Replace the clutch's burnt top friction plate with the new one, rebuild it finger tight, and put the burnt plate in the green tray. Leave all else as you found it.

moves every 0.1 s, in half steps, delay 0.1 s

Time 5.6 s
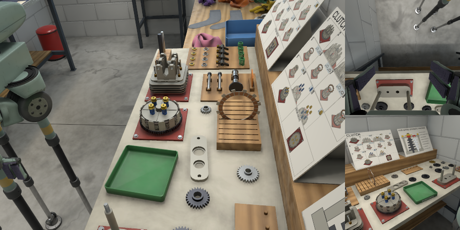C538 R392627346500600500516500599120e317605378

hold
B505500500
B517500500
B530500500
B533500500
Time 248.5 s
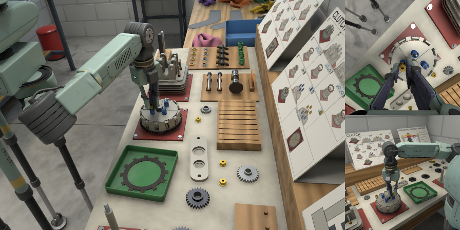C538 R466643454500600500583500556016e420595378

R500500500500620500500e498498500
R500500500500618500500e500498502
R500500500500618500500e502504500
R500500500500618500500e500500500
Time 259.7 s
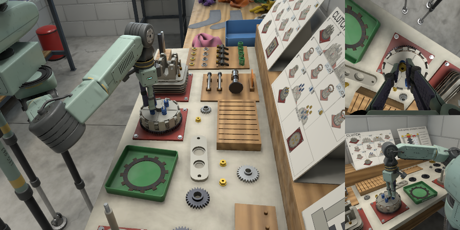C538 R466644454499600500468500595016e423602377

R502500500500616500500e480464505
R502500500500622500500e493488502
R502500500500622500500e498498500
R502500500498622500500e502500500
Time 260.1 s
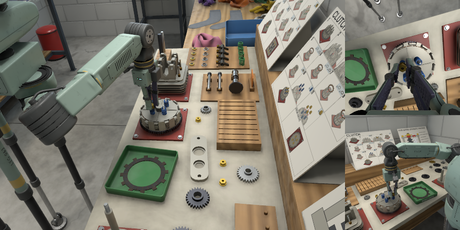C538 R466644454500600501549500587016e420596377

R500500500498620500500e504506499
R500500500500622500500e500500500
R500500500500620500500e496494501
R500500500500620500500e500502500
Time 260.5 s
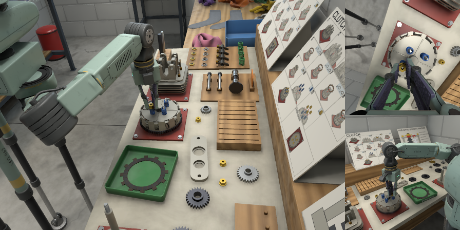C538 R466644454500600500599500517016e420596377

R500500500500620500500e500504498
R500500500500620500500e498496500
R500500500500620500500e500500500
R498500500500620500500e502504499
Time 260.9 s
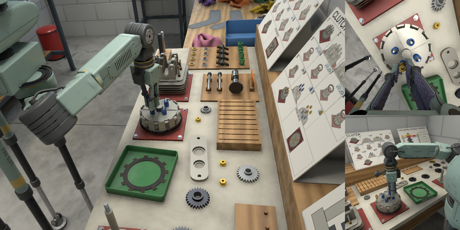C538 R467644454500600500575500434016e420596377

R498500500500620500500e498498500
R498500500500620500500e498498500
R498500500500622500500e502504500
R498500500500618500500e500500500
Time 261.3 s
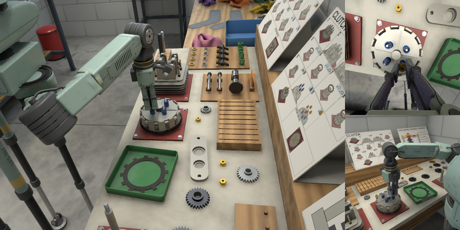C538 R467644454500600500497500400016e420596377

R498500500500622500500e498494501
R498500501500620500500e502500500
R498500501500622500500e502502500
R498500501500620500500e498494501
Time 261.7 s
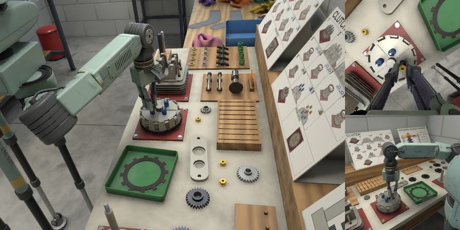C538 R467644454500600500420500440016e420596377

R500500502500618500500
R500500502500612500500e489480503
R500500502500572500500e500500500
R500500502500526500500
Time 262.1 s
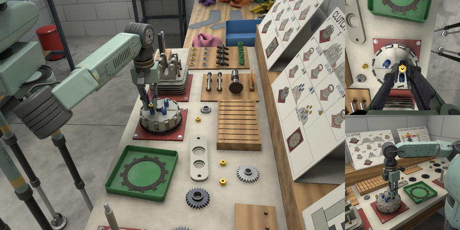C538 R466644454500600499402500520016e418593378

hold
hold
R500500502500452500510
R500500502500406500507e529552491
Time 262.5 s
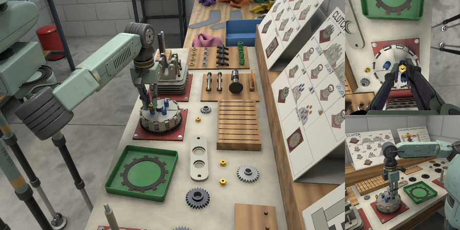C538 R466644454500600499401500511017e419594378

R500500502502386500500
R500500500500386500500
R500502500498388500500e513522499
R500502500500386500500e498494501
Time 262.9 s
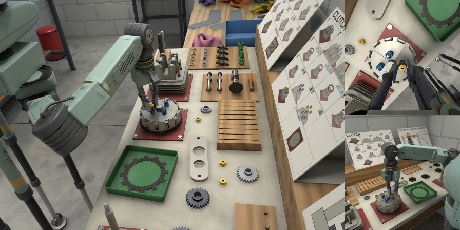C538 R466644454500600500419500441023e424604377

R500500500500388500500e496496499
R500498500500388500500e500500500
R500500500500386500500e500498502
R500500500500388500500e502504500
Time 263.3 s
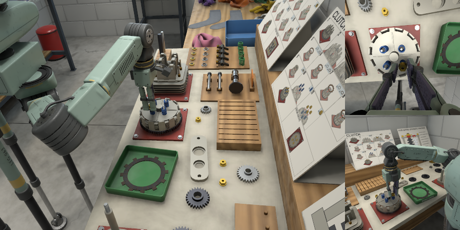C538 R467644454500600500490500401023e424604377

R500500500500390500500e500500500
R500500500500388500500e502502500
R500500500500386500500e500500500
R500500500500388500500e498498500
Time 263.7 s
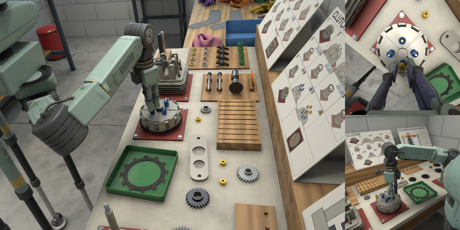C538 R466644454500600500567500426023e424604377

R500500498500388500500e502506499
R500500500500386500500e500500500
R500500500500388500500e496492501
R500500500500386500500e498498500
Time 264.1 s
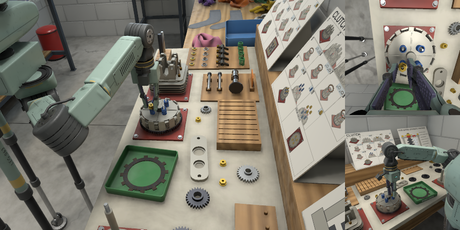C538 R467644454500600500600500499023e425604377

R500500500500388500500e500498500
R500500500500396500477e504508499
R500500500500432500500
hold
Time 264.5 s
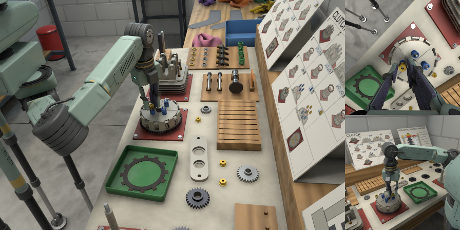C538 R466644454500600500572500569021e425604377

hold
hold
hold
hold
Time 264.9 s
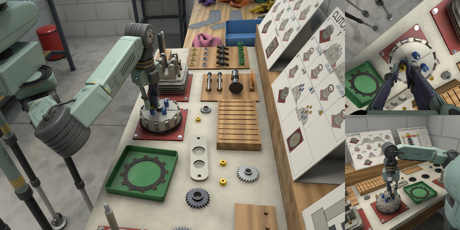C538 R466644454500600500569500572016e425606377

hold
R500500500500508500500
R500500500500546500500
R500500500500590500500
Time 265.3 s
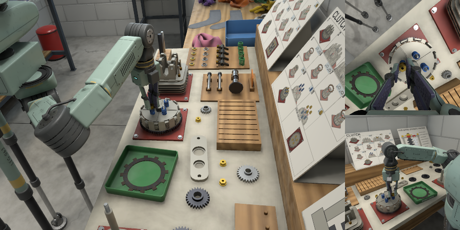C538 R466644454500600500574500568016e425605377

R500500500500610500500
R500500500500614500500e476458504
R500500500500616500500e485476502
R500500500500616500500e498496501
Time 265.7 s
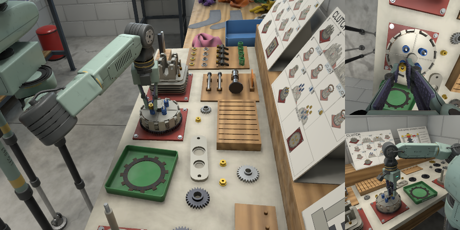C538 R466644454500600501600500494016e420596377

R500500500500616500500e502506499
R500500500500614500500e502502500
R500500500500614500500e500498500
R500500500500616500500e504504501
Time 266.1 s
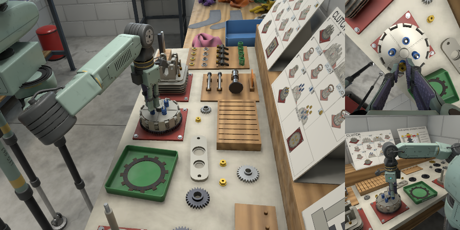C538 R467644454500600500562500421016e420596377

R500500500500616500500e500496502
R500500500500616500500e498494501
R500500500500616500500e502502500
R500500500500616500500e502502500
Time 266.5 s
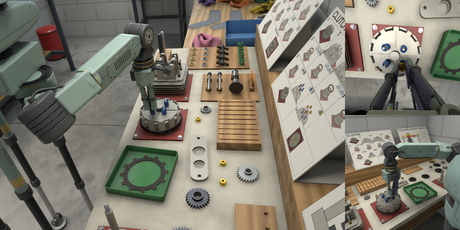C538 R467644454501600500481500402016e419595377

R500500500500616500500e500498502
R500500500500614500500e504504501
R500500500500616500500e500496502
R500500500500610500500e500498500
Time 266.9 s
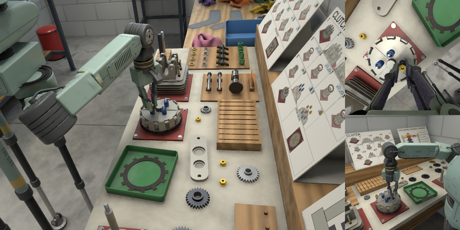C538 R466644454500600500414500450016e420596378

R500500500500568500500
hold
hold
hold
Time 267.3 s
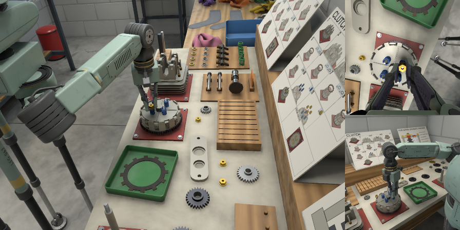C538 R466644454500600500401500488016e419595378

R500500500500500500510
R500500500500500500509
hold
hold
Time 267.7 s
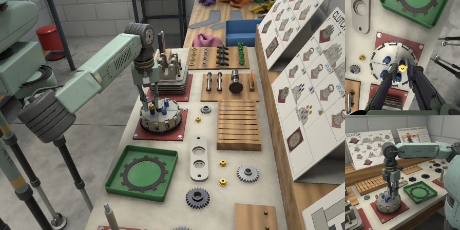C538 R466644454500600500401500488025e419595378

R500492500
R500478500
R512466503500486500500e513500507
R532462506500458500500
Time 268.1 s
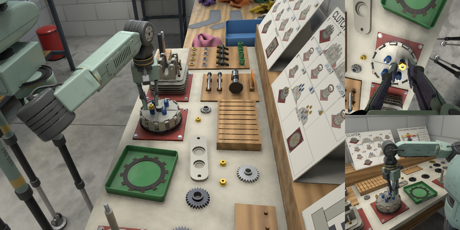C538 R467641454500600499401500487025e419594378

R553478509500430500500
R569500511500408500500
R580518512500398500500
R582524512500394500500e552528531
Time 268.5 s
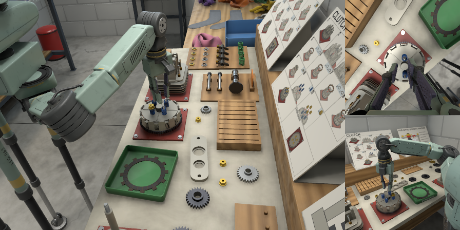C538 R479638456500600500423500437025e429599382

R581528514500392500500e545518534
R582528512499392498500e538506536
R580536512500396498500e539516534
R576542511500400498500
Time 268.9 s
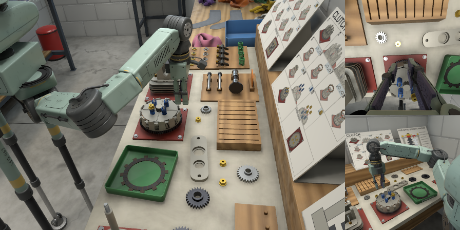C538 R496644458499600500491500400025e440604390

R558556508500422498500
R532572506501458496500
R510570502501486496500
R502554500
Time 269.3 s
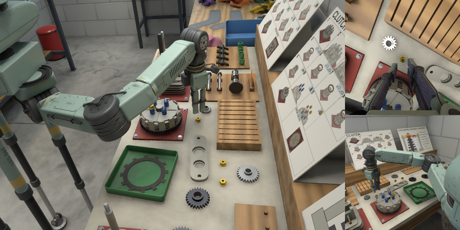C538 R506657460500600500536500407025e447612395

R500530500
R500514500
R500502500
hold
